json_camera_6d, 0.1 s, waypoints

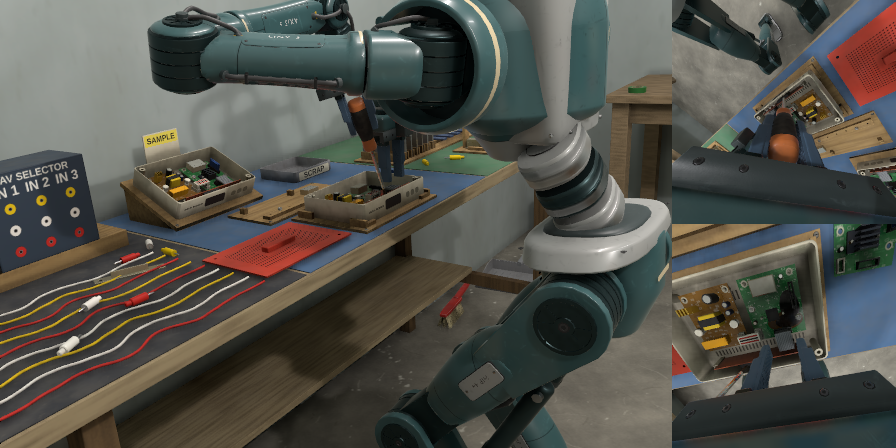R 113 -101 1286, 9 95 31, 62 -30 73, 35. L 47 -176 1145, 31 79 53, -95 26 17, 29. Base. Camera 376, -8 -95 -31
{"right": {"position": [0.113, -0.101, 1.286], "rotation": [-0.780, -0.122, 0.614, 0.619, -0.298, 0.727], "gripper": 0.035}, "left": {"position": [0.047, -0.176, 1.145], "rotation": [0.007, 0.556, -0.831, -0.951, 0.260, 0.166], "gripper": 0.029}, "base": [0.000, 0.000, 0.000]}

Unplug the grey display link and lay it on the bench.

{"right": {"position": [0.115, -0.087, 1.292], "rotation": [-0.780, -0.121, 0.614, 0.619, -0.297, 0.727], "gripper": 0.035}, "left": {"position": [0.048, -0.171, 1.148], "rotation": [0.010, 0.548, -0.836, -0.952, 0.260, 0.159], "gripper": 0.000}, "base": [0.000, 0.000, 0.000]}
